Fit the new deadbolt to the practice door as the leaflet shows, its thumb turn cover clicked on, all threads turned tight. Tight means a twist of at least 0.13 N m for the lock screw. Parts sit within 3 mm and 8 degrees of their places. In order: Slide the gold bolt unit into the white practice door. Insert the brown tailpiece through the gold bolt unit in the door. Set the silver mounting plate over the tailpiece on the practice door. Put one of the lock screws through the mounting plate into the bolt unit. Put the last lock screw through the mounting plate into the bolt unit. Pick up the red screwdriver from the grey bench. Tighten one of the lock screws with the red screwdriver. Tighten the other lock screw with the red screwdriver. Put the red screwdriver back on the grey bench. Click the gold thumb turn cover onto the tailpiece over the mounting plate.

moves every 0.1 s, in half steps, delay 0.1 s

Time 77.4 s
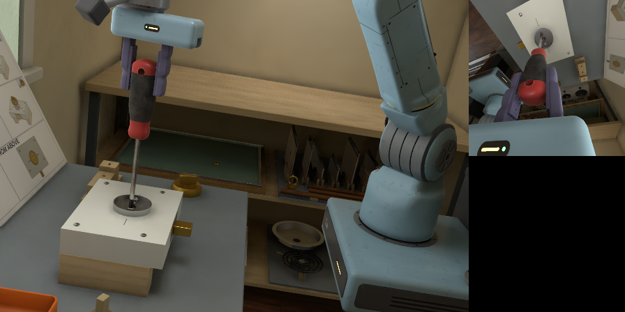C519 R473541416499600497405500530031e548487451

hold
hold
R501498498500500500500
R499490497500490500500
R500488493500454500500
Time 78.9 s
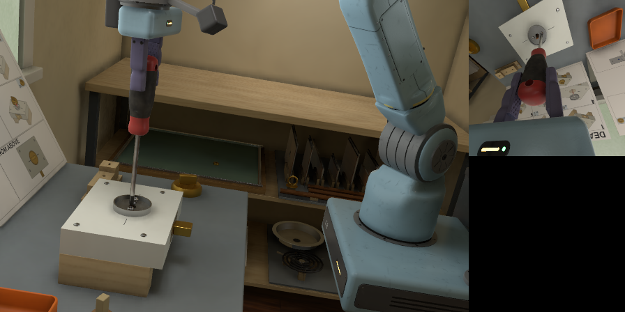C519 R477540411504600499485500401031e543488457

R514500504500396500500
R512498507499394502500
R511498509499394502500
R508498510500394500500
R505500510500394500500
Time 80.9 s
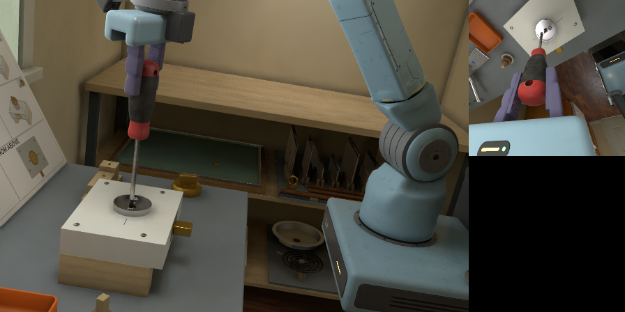C519 R479541418498600503549499587031e539485473

R509506489498606499500
R506506487501610498500
R504506486501608498500
R504506486498606499500
R501506487500606500500
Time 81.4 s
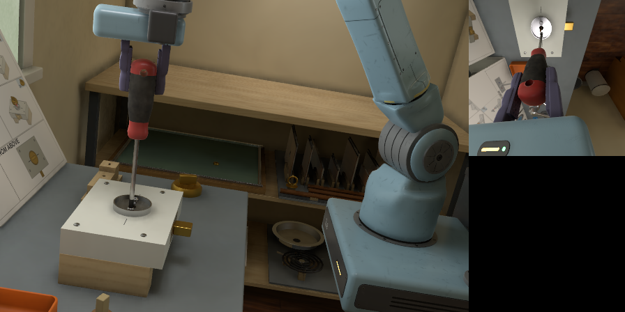C519 R481541416501600504600499507031e542485467

R498506485500608500500
R495506485500608500500
R491506488498608499500
R490506489498608499500
R488506493500608500500
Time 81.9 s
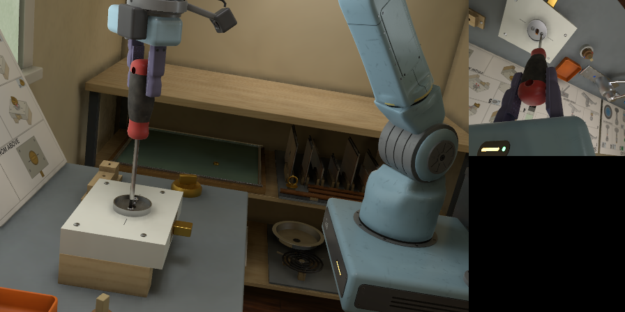C519 R480541412504600501559499419031e543486461

R485506493501608498500
R486506496499608497500
R487506499500608500500
R487506502500608500500
R486506503501608498500
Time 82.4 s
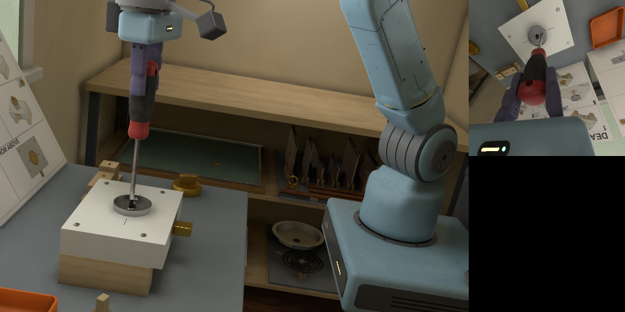C519 R476541412503600498464499407031e543488457

R489506507499608497500
R489506510500610500500
R494508510501608498500
R495508511501610498500
R499508513500610500500
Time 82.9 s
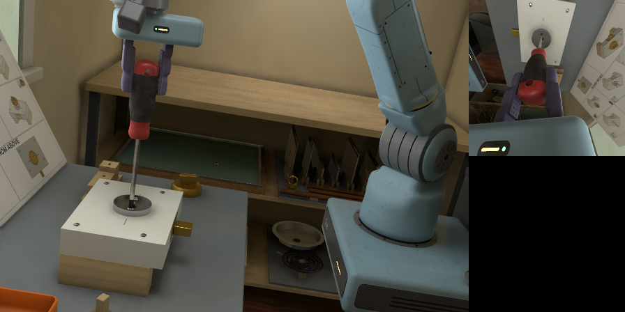C519 R474541414500600496402500480031e546488453

R500508512501606498500
R500508507501572498500
R501508503501530498500
R500506500500508500500
hold
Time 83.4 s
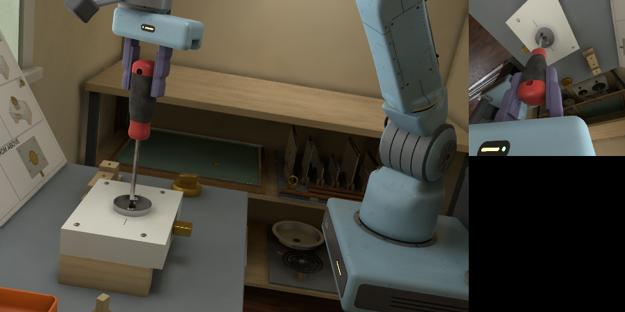C519 R474541416498600497409500541031e549487451

hold
R500500500
R500492500500494500500
R500488496500460500500
R499492490500422500500
R499500486500400500500
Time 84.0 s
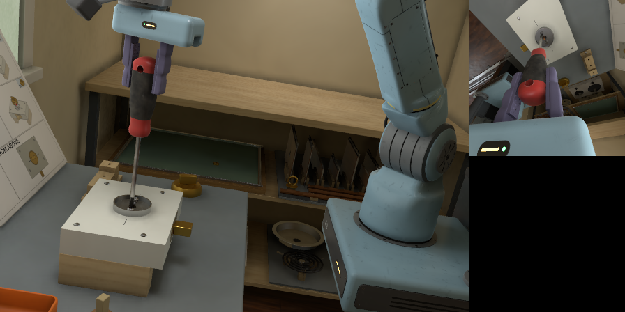C519 R474540416499600497405499530031e549487451

R501500487500394500500
R505498489500394500500
R507500488500392500500
R511500490500394500500
R511500493500396500500
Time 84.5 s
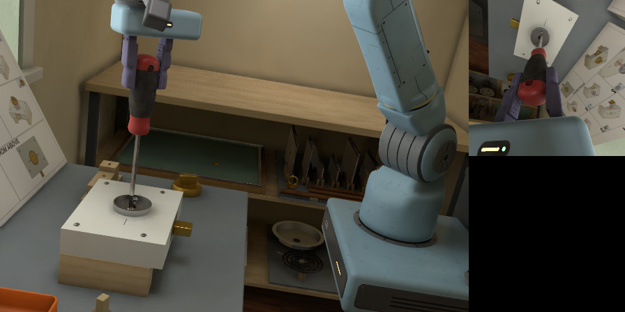C519 R474540412502600497422500437031e544488455

R512500496500394500500
R513500498500394500500
R513500501500396500500
R514500504500394500500
R513500506500394500500
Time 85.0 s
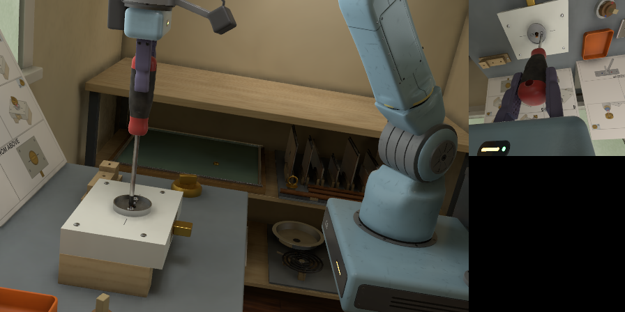C519 R478540411504600500510499401031e543488458

R512498507500394500500
R508498510499394502500
R505500510499394502500
R503500514500394500500
R502500513500396500500
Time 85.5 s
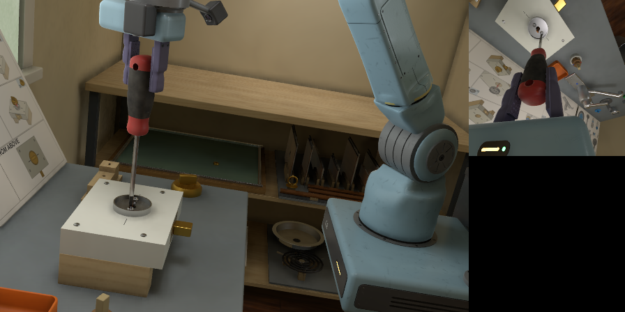C519 R480540414503600503590499456031e543486463

R499500513500394500500
R497500512499394502500
R494500513499394502500
R493498512500396500500
R490498508500396500500
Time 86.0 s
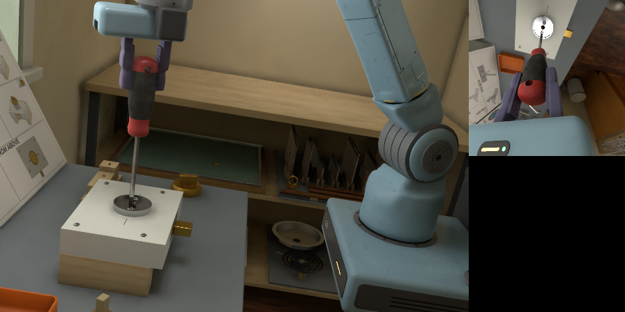C519 R480540417499600503586499551031e542484469

R490500505500400500500
R491502504500428500500
R494504501500472500500
R500508500
R502510501
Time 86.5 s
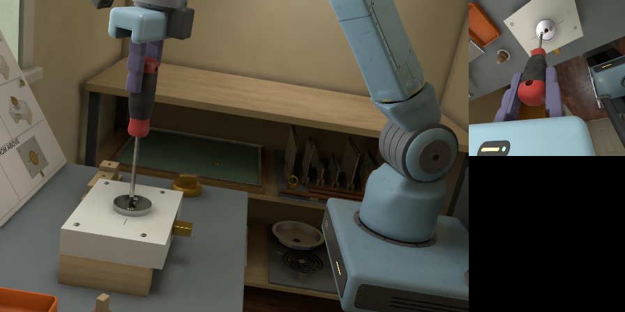C519 R478540418497600502531499595031e539485473

R503508499500530500500
R508506495498572499500
R510506492500598500500e506498487
R511506490501606498500
R507506488498606499500
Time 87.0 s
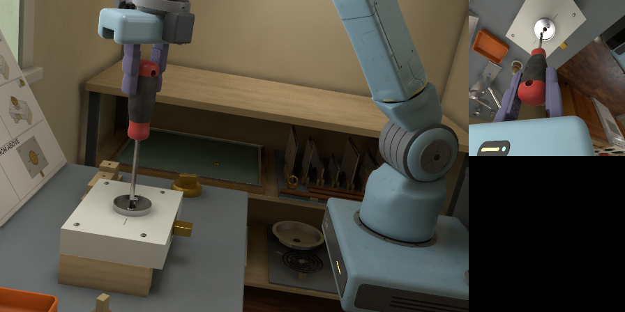C519 R479541418498600503569499572031e541485471

R506506487500610500500
R502506485501606498500
R500506484500608500500
R499506486500608500500
R495506485500610500500
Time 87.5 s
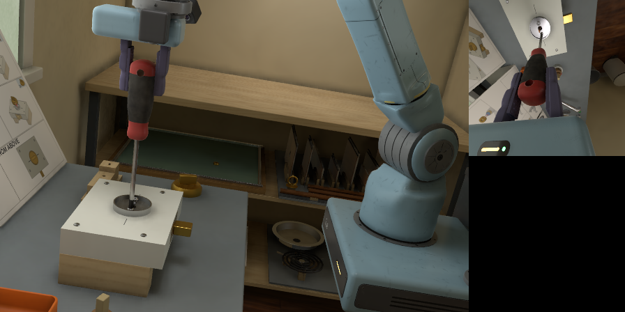C519 R481541415502600504598499482031e542485465

R491506488498610499500
R490506489500608500500
R489506491500608500500
R486506492500608500500
R486506496500608500500
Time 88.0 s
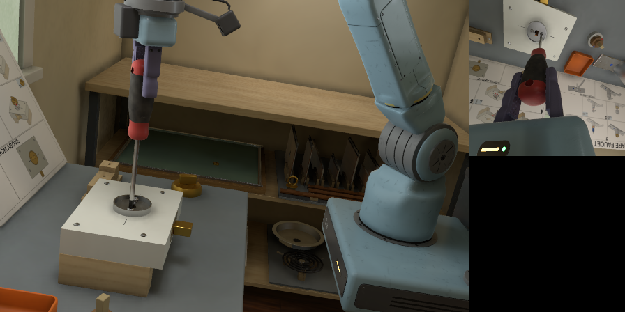C519 R479541412504600501537499407031e543487460

R485506498500608500500
R485506502498610499500
R485506505498610499500
R489506507501608498500
R490506508501606498500
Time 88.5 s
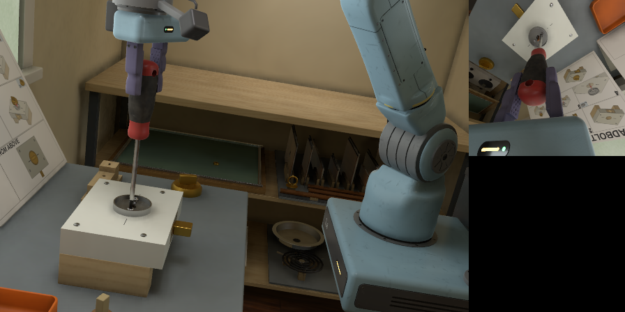C519 R475541412503600497440499420031e544488456

R492506509501610498500
R495506511501610498500
R498508511501606498500
R502508513500608500500
R502508508501582498500
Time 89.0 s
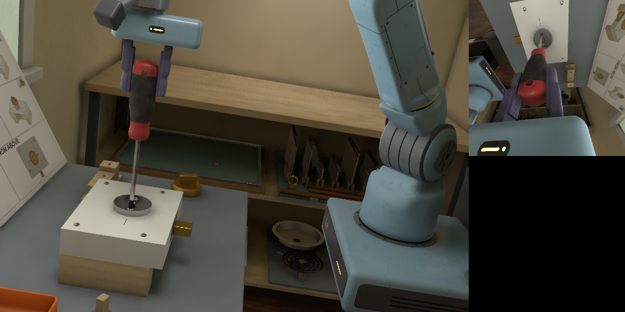C519 R473541415500600496400500506031e547487452

R501508503501538498500
hold
hold
R501498498500498500500
R501490498500490500500
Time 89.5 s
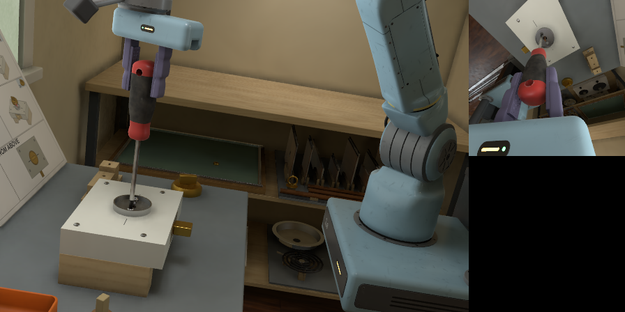C519 R474541416498600497409500542031e549487451

R499488494500454500500
R499494490500416500500
R500500488500398500500
R504500486500394500500
R506500487500392500500
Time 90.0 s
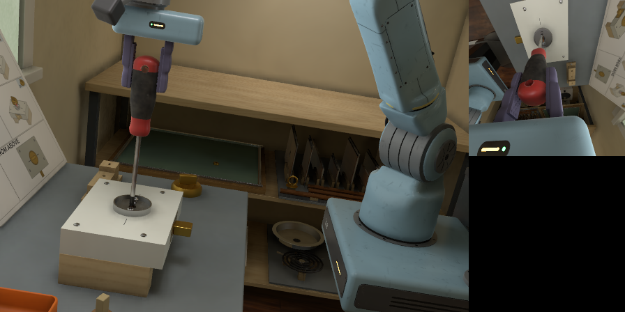C519 R474540414500600497401500489031e547487453

R507500488500396500500
R510500492500396500500
R511500493500394500500
R512500496500394500500
R513500498500394500500
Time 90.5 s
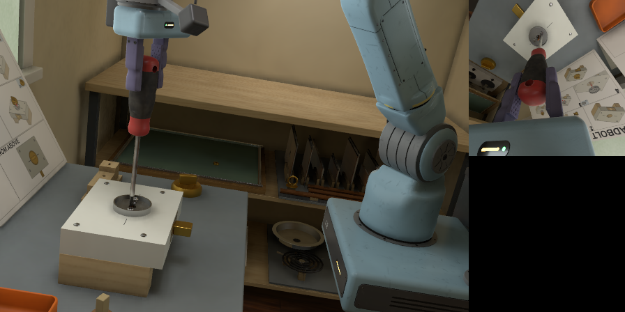C519 R476540412503600498456500410031e543488456

R513500501500394500500
R512500503500396500500
R512498507500396500500
R511498509500396500500
R508500510499394502500
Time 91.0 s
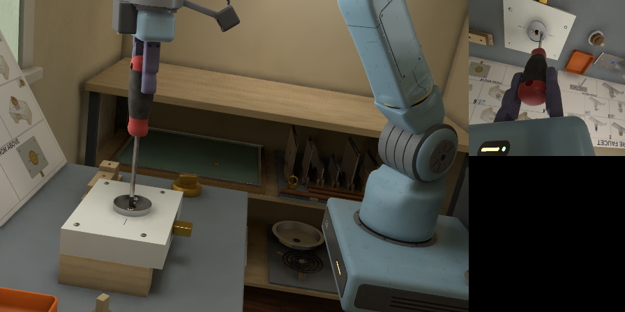C519 R479540412504600502552499414031e543487460

R505500510499394502500
R504500512500396500500
R502500513500394500500
R499500513500394500500
R496498514499394502500
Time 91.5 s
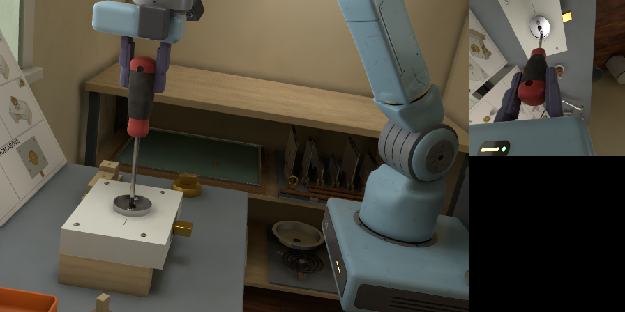C519 R481540415502600504600499498031e542485466

R493500512499394502500
R491498511500396500500
R490500508500396500500
R490500505500404500500
R493502503500438500500
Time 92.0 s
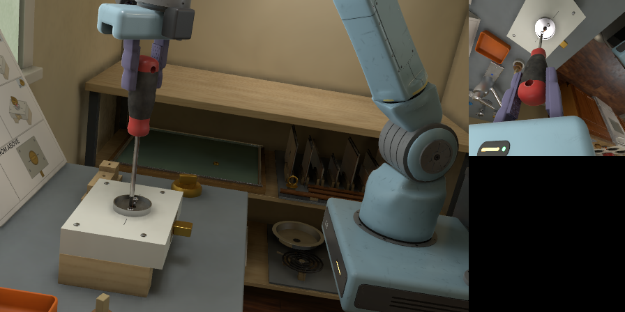C519 R479540418498600503556499583031e540485472

R497504501500476500500
R500508500
R500512500500504500500
R504508498498538499500
R509506496498578499500
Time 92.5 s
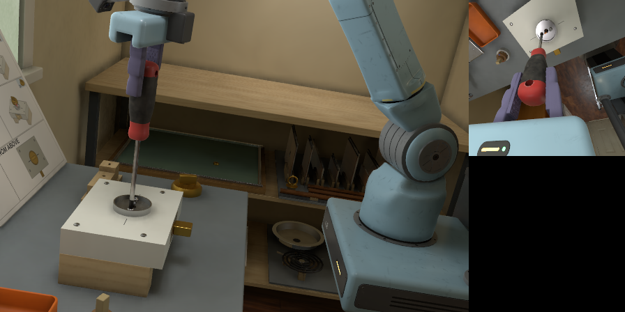C519 R478541419497600502531499595031e539485473

R510506492501596498500
R509506489501600498500
R507506488500602500500
R507506488500604500500
R504506486500600500500
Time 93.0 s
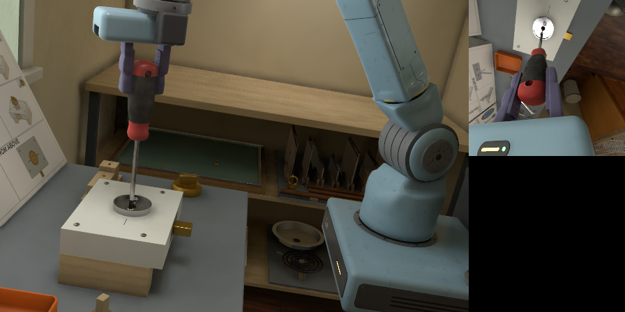C519 R480541417500600504592499539031e542484468

R501506487498602499500e499506483
R497506486498602499500e496510483
R495506485499602497500e495510481
R494506487500602500500
R493506489500602500500
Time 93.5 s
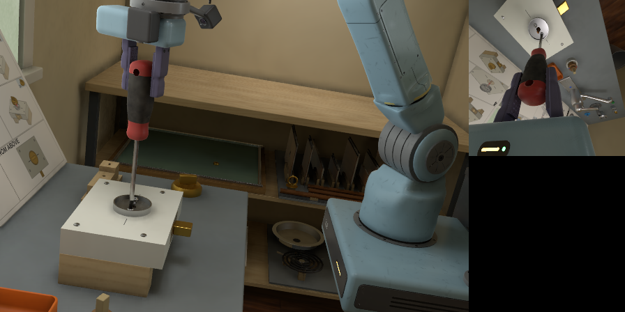C519 R480541414503600503586499449031e542486463

R489506491500600500500
R488506493500600500500
R487506494500602500500
R486506496498602499500
R486506501500602500500
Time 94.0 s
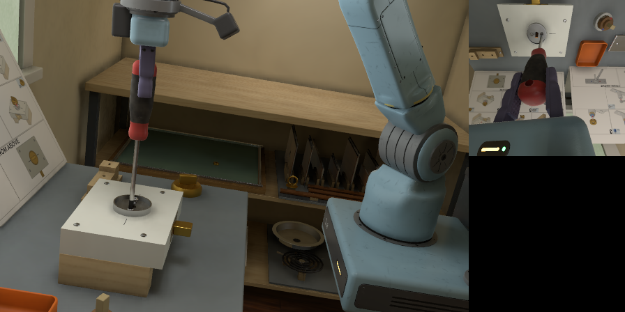C519 R478542411504600500509500400031e543488458

R487506502500602500500
R488506504500602500500
R489506507500600500500
R492506505500568500500
hold
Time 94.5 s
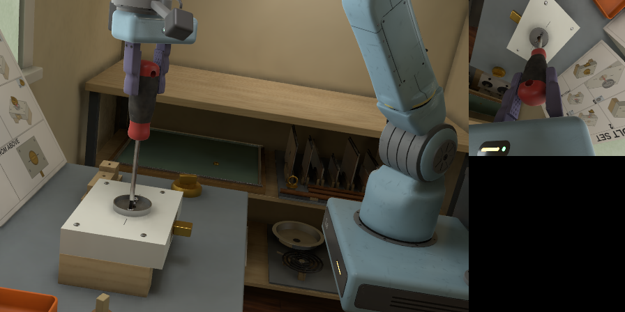C519 R475541412502600497426499432031e544488455

hold
hold
R500502500500498500500
R501498498500492500500
R501490498
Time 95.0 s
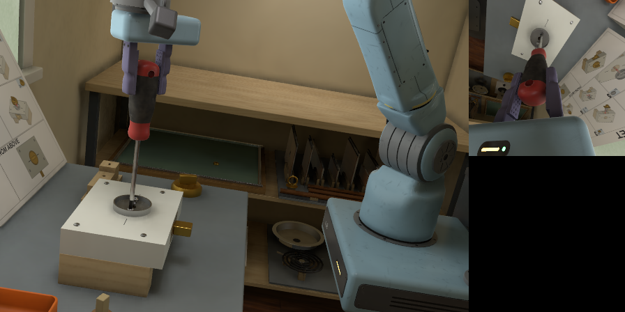C519 R475542413502600497421500439031e544488455

R501482498500490500500
R504480498500458500500
R508484495501422498500
R510486495500404500500
R511488497500402500500
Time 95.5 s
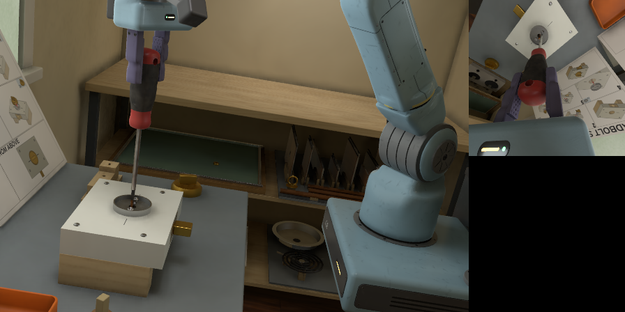C519 R476537412504600498453500412031e544488455

R513488501500404500500
R512490503500404500500
R512494507500402500500
R512496515500402500500
R509498520500402500500
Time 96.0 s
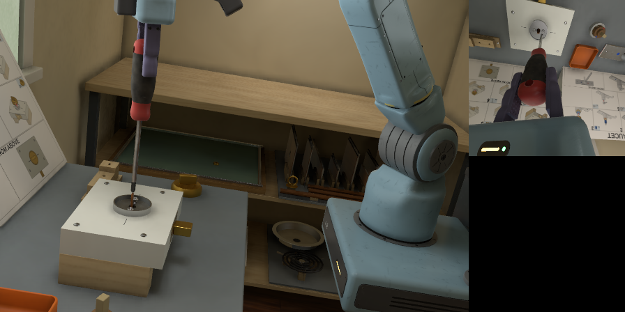C519 R479535413504600502542500409031e543487459

R509498524500402500500
R507500523500400500500
R506500525499400502500
R503500525499402502500
R499500525500404500500
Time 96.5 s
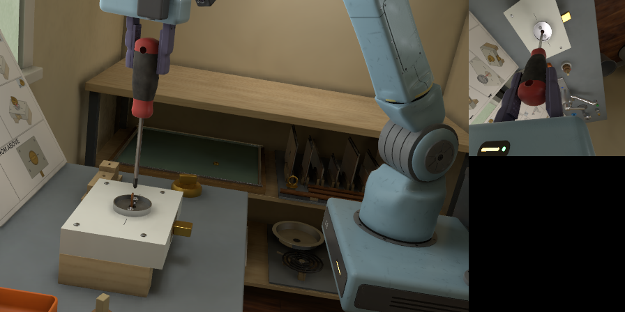C519 R481535419501600504598499480031e545483467

R496504521500404500500
R496508518500402500500
R495510516500402500500
R491512511500404500500
R489510507500402500500
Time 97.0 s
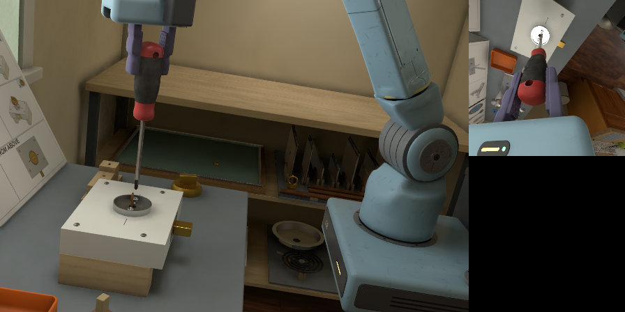C519 R480537424498600503575499566031e544482474

R490506505500408500500
R493502503498442499500
hold
R500500500500498500500
hold
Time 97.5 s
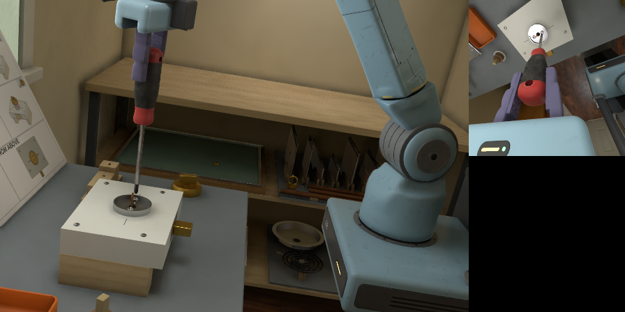C519 R478538425498600501531499595031e542483477

hold
R503506499499498502500
R506512499
R504514500
R501514498500508500500
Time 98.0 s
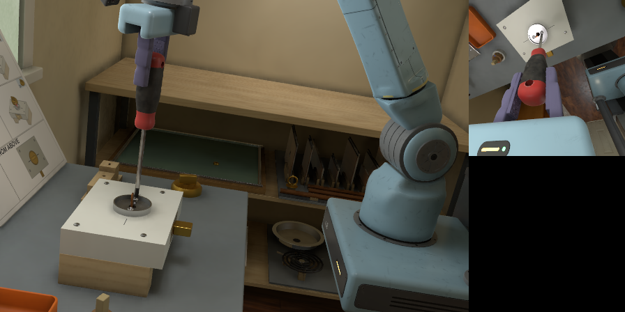C519 R479540425496600501530500595031e542482478

R507510497500542500500
R510510495498580499500
R510510492498600499500
R509510489499602497500
R506508487499606497500
